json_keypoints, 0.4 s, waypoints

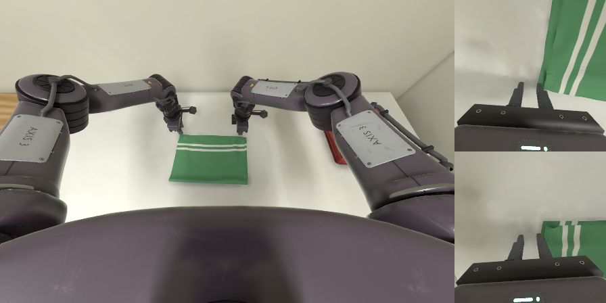R 602 -63 830, 11 0 -99, -99 -2 -11, 26. L 607 228 830, 11 0 -99, -99 -1 -11, 26. Base. Head 0 62. Camera 123 1 1513, 47 0 -88, 0 -100 0
{"right": {"points": [588.6, -62.6, 949.1, 625.4, -62.3, 832.5, 579.3, -63.0, 827.2]}, "left": {"points": [592.8, 227.8, 949.2, 583.5, 227.8, 827.3, 629.6, 228.3, 832.6]}, "base": [0.0, 0.0, 0.000], "head": [0.001, 1.081]}

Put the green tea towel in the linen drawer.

{"right": {"points": [588.3, -66.4, 979.6, 622.8, -59.5, 862.2, 574.3, -72.5, 858.0]}, "left": {"points": [557.8, 193.5, 987.3, 542.2, 187.7, 865.8, 590.7, 200.9, 869.4]}}
